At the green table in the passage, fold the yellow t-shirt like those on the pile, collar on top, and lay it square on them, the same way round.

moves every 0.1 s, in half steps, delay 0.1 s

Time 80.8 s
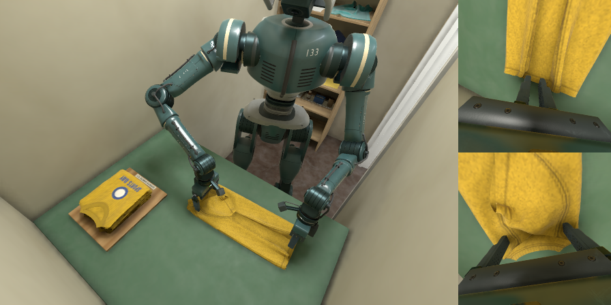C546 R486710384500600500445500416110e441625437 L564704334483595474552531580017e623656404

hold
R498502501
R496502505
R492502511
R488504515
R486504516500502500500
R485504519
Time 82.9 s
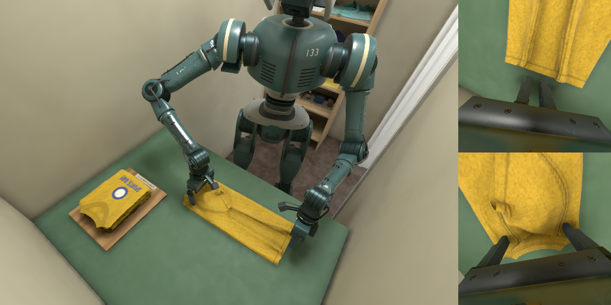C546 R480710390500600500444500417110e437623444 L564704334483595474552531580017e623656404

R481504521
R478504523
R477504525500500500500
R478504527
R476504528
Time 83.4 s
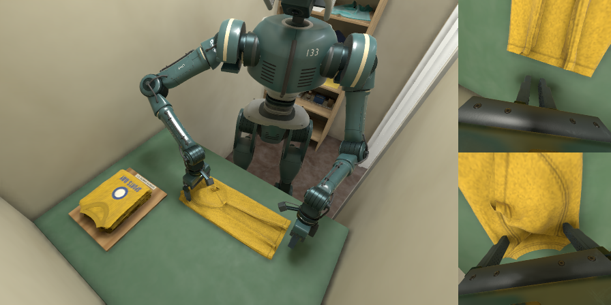C546 R476710395501600500443500418110e434621449 L564704334483595474552531580017e623656404

R474504529501502502500
R476504528
R478504527
R477504525
R477504525501502502500
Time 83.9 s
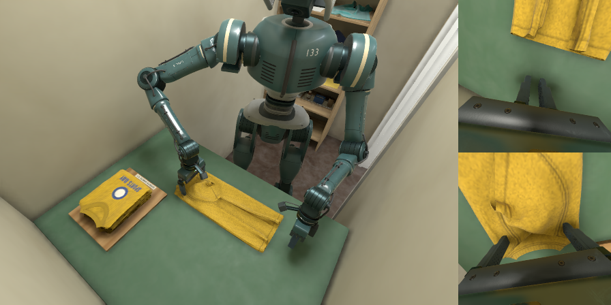C546 R470710402501600500442500419110e431617455 L564704334483595474552531580017e623656404

R479504524
R482504523
R485504519
R486504516
R488504513
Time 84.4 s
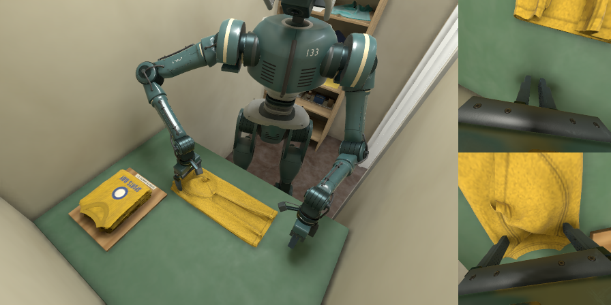C546 R465710407500600500441500419110e430615460 L564704334483595474552531580017e623656404

hold
R497504504
hold
R499502503
R499486503 L498500505501494502500
R499466503 L495500512504486503500
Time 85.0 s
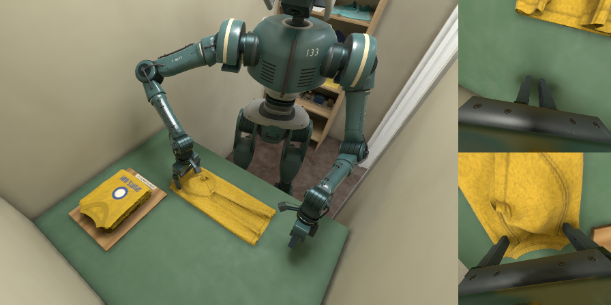C546 R464710409500600501441501419110e429614461 L564704334483595474551531580017e623656404

R500458500 L492498515504482503500
R500462500500498500500 L492498515504482503500
R499476498 L495500512504486503500
R499492498500498500500
hold
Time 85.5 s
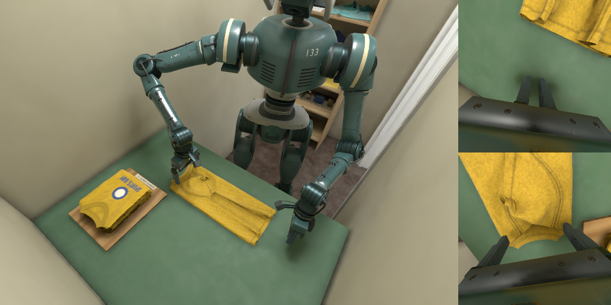C546 R464701409500600500442500419110e428610464 L562704338484595475539529587017e621657407

L500500500
R502500499500500500491 L500500500500500500521
R510488493500494500500 L498500505500494500500
R520474483500488500500 L495500512503488501500
R525472478500484500491 L492498515504484503500
R526480476500482500500 L493498517505480504500
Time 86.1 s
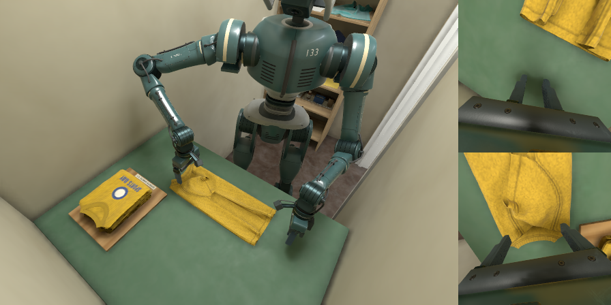C546 R466698407500600500446500416101e428610462 L562704339485596475535529589036e621658408

R524486472500482500491 L493500517505478504500
R524492472500480500500 L493498517505478504500
R524496472500478500491 L490498521506476504500
R524496472500478500500 L489498523506474504500
R526496471500476500491 L489498523506474504500
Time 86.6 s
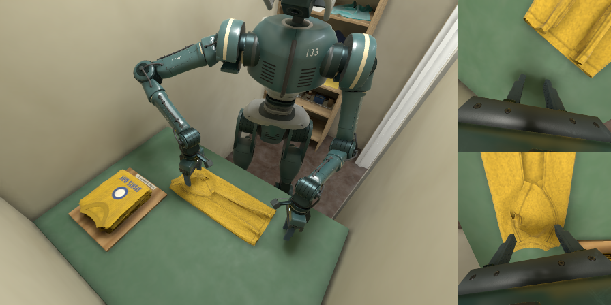C546 R473695400500600500462500407075e430613455 L560704344486596476514526596038e617660412

R525496469500476500500 L489498523505474504500
R525498469500474500491 L489498523505472504500
R525498469500474500500 L488498524507470505500
R526498467498474501491 L489498526507470505500
R527498466498472501500 L489498526507470505500
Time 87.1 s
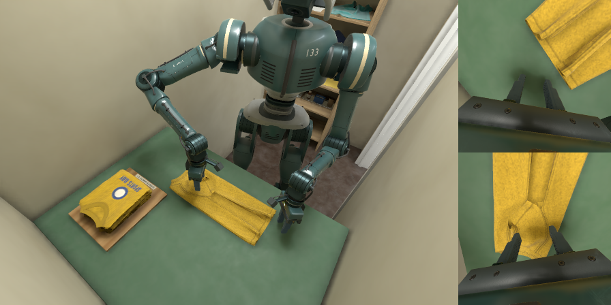C546 R480694391500600500485500401057e433616446 L557703350488597478487521597038e612662417

R529498465500472500491 L489500526507470505500
R531498464500472500500e520502456 L489498526507468505500
R532500461500472500497 L489498526506470504500
R535500459500470500500 L490498525506470504500
R538500460502470499500 L488498524505470506500
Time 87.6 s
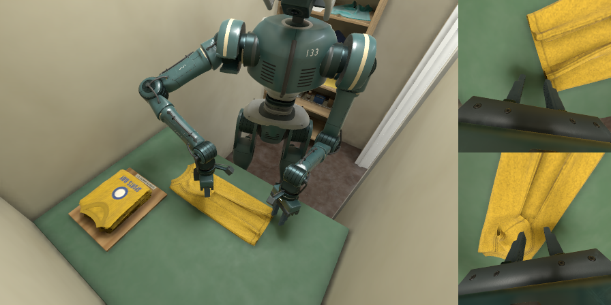C546 R488694381500600500512500401037e439618435 L553702358490598480459514590038e607664424

R538502460502470499500 L488498524505472506500e495502512
R538504460501472497500 L489498523506474504500e507500501
R540502459499472498500 L491500522506474504500e508500498
R540502459499472498500 L489498523506474504500e506500499
R540504459502472499500 L491498522506476504500e506500499
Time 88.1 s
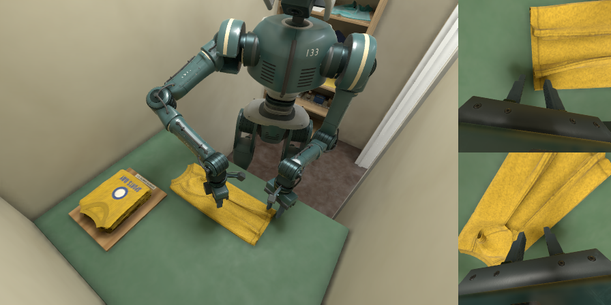C546 R498694370501600501539500408037e448620423 L550702364491598483436507576038e605664427

R540504459502472499500 L491498518505478504500e502502504
R541504461499474498500 L491500518505480504500e500502504
R542506463499474498500 L491500518505482504500e502500504
R542508463500474500500 L492498515504484503500e501500502
R540508464502476499500 L496500509503490501500
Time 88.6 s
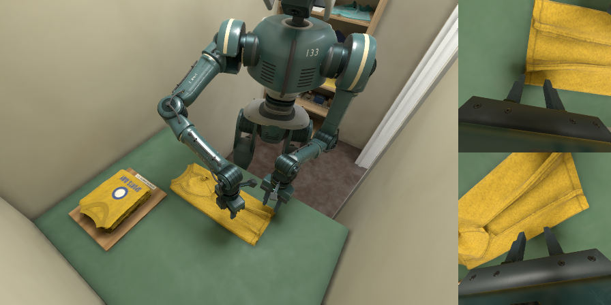C546 R510696360502600502562500421037e459621412 L548701370490598485421502561038e606665428

R538506465501478497500
R536506466499478498500 L500500500
R535506468499480498500
R536508470500482500500
R535508471500484500500
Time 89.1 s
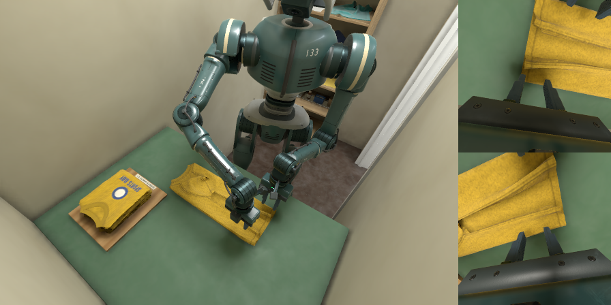C546 R520698350503600504577500437037e473622405 L547701371491599486418501558038e606665428

R534512474500490500500
R533516476
R522514486
hold
hold
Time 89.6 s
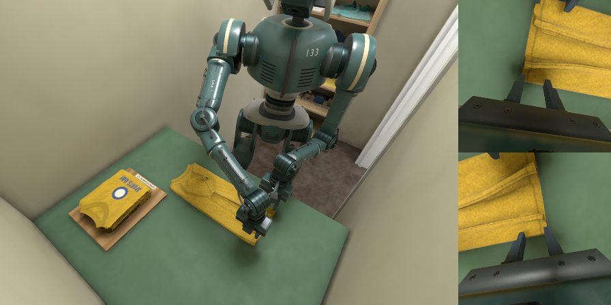C546 R529701344503600504582500443037e486623401 L547701371491599486418501558038e606665428

R499508498 L500508500502500499500
R499516498 L500516500504498498500
R500522500 L499520498505498497500
R499526498 L499522498505500497500
R499524498 L500522500505500497500
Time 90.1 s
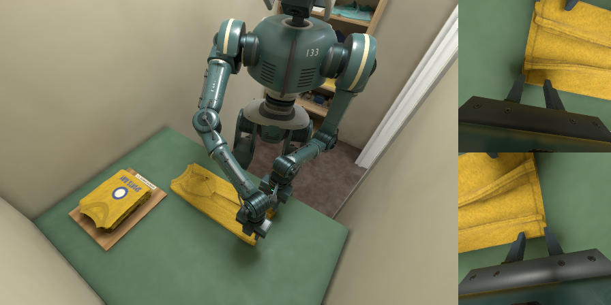C546 R529704344503600504582500443037e488624401 L547704371492599488418500557038e605665428

R499518498 L502518499505500497500
R500510500 L502510499
hold
hold
hold
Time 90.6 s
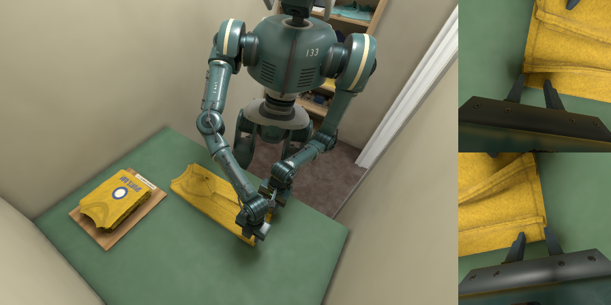C546 R529708343503600504582500443037e490626401 L548708370494599491418500557038e604664427

hold
R500504500 L500504500
R500506500 L500506500
R500508500 L500506500
R500508500 L499506498
R500508500 L499508498
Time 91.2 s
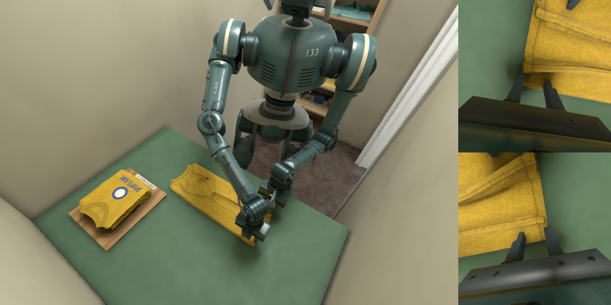C546 R528709343503600504582500443037e491626401 L548709370494599491418500557038e604664427

R500508500 L497506499
R500508500 L498506501
L500506500
R500508500 L499508498
hold
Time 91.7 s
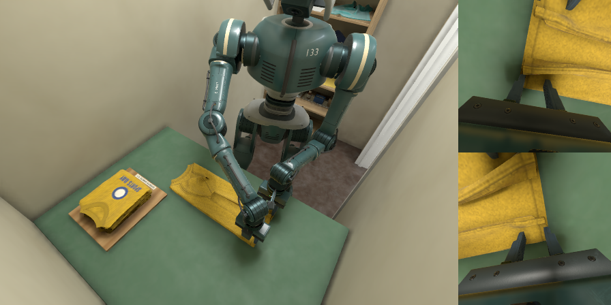C546 R528710343503600504582500443037e492627402 L547710370494599491418500557038e604664427

L500506500
R500506500
L500508500
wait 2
R500508500500500500491 L500506500501500502491
hold
L500508500
R499506503500500500491 L500508500500500500492
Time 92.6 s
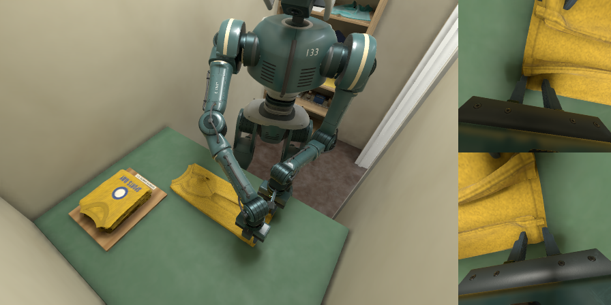C546 R529710343503600503582500443029e492627402 L547710370493599491418500557029e604664427

hold
R500508500502500499492 L500506500502500499492
R500508500
R501508502500500500493 L500508500500500500493
hold
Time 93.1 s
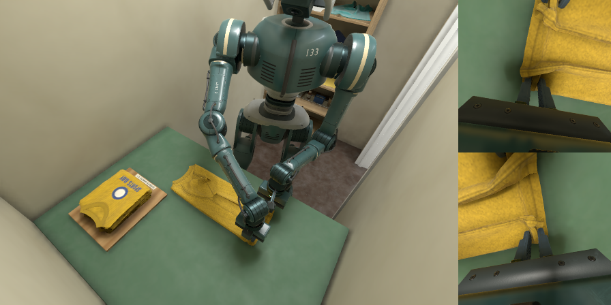C546 R529710343503600504582500442014e492627402 L547711370494599491418500557015e604664427

R498508501500500500497 L503508501500500500496
hold
R498506501502500499497 L502508499502500499500
hold
R498508501 L502508499502500499497
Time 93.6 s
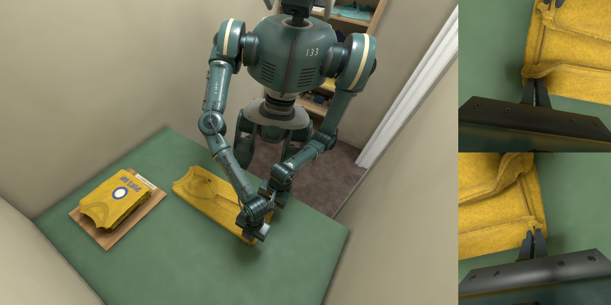C546 R529710343504600503582499443005e492627402 L547711370493599491418500557005e604664427

hold
hold
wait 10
R496496502501500502500 L503494501
R495484503 L501482502
R495472503 L499472503499500498500
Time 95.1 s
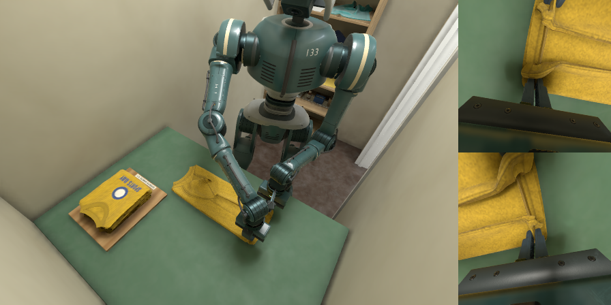C546 R529710344503600504582499443005e491627402 L547710370493599492418499557005e604664427

R495466503 L497464504e504496487
R496464505503500501500 L496462506e511496478
R493460504 L496462506e507496483
R491458505 L493460508500500500500
R488458508 L490458507498500501500
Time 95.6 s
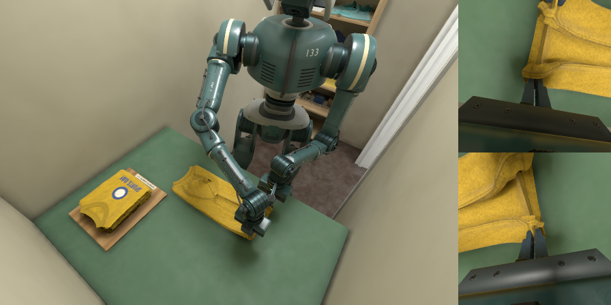C546 R527701344502600505582501443005e485623401 L546701371494599491418500557005e605664424

R487456509 L487456509
R485456510 L485456510498500501500
R484456513 L482456514498500501500
R482454514499500498500 L480456514498500501500
R479456515 L479454515496500500500e486494485
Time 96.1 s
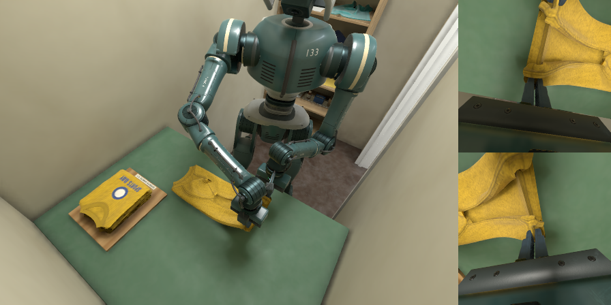C546 R523689347502600505582501443005e476619402 L543689374493599489418500557005e601663422

R475458517 L477456516e493490470
R473460518499500498500 L473460518497502499500e508482444
R473464518 L471464522e524466411
R472466521499500498500 L472468524497500499500e519460409
R471468522498500496500 L473472523497500499500e503460427
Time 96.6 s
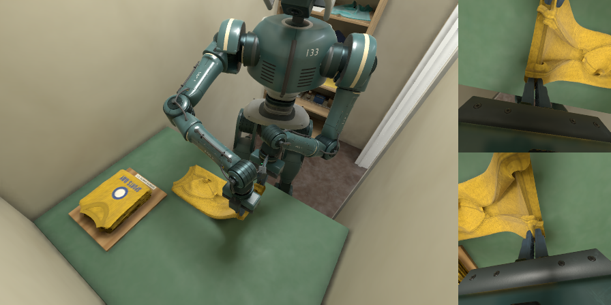C546 R516677352504600503582499443005e464614406 L535677379493599486418503558005e601658410

R469474523498500496500 L470476524497500499500e488464446
R466478522498500496500 L469478523496500497500e481466458
R468484521498500496500 L469482523496500497500e476472470
R470486520 L471486522497500499500e474478480
R472490521499500498500 L471490522497500499500e473482487
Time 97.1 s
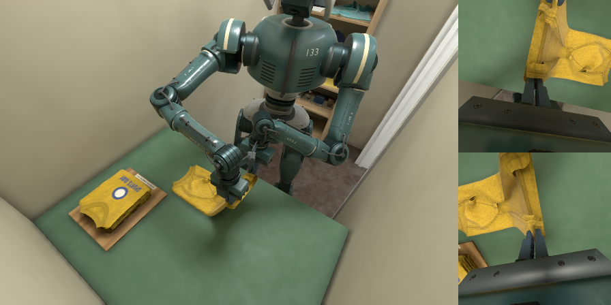C546 R508670358507600501582495443005e453611413 L527670385495598481418506557005e598648395

R473490518498500496500 L472492519496500500500e473482491
R473494518 L473492518496502500500e475486495
R477496516499500498500 L479494515497502499500e476490497
R487498509e486492512 L488498511e486494498
R496500502
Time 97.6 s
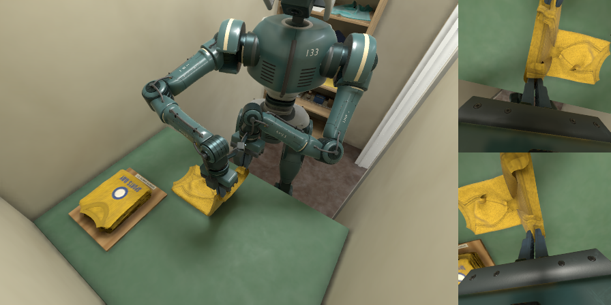C546 R501668363509600500582492443005e446610420 L520668390495597478418509557005e591644393

hold
hold
hold
hold
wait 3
Le503478476
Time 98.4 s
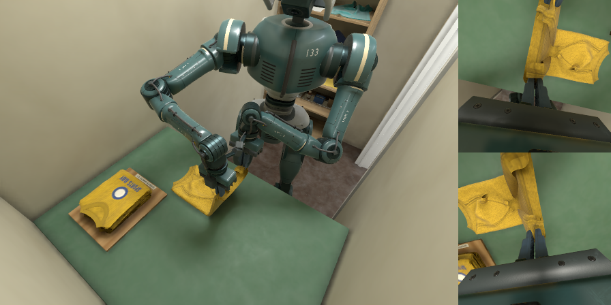C546 R500668363510600500582492443005e445609420 L520668390495597478419509557005e590644393

Le507458456
Le508448449
L501502502e505444453
Le502440456
Le500436460
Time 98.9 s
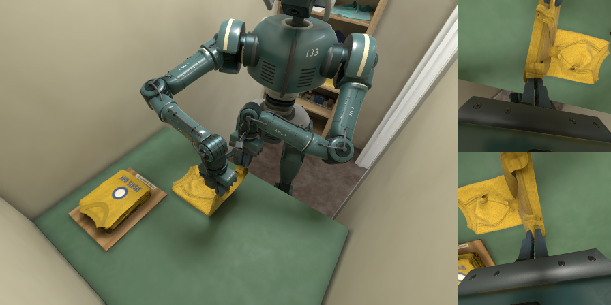C546 R500668363509600500582492443005e445609420 L519668390495597478418509557005e592633383

L501500502501500497500e497434463
L503500501e496452475
Le499478489
hold
hold
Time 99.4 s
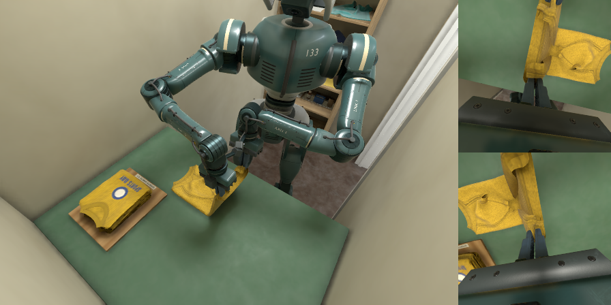C546 R500668363510600500582492443005e445609420 L520668390496597478418509557005e591620375

hold
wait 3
Re504526507
Re510548511
Re514552511
Re518548509
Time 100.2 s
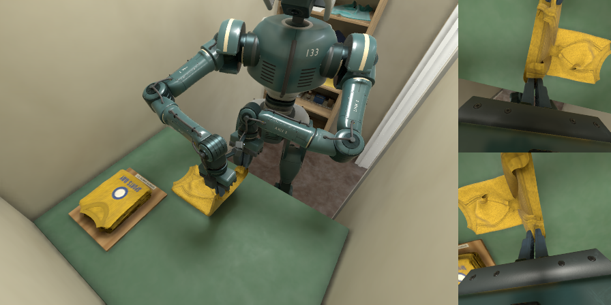C546 R500668363510600500582492443005e447614421 L520668390496597478418509557005e592620375

Re521548510 L500500500
Re523550511
Re525548510
R500500500
hold
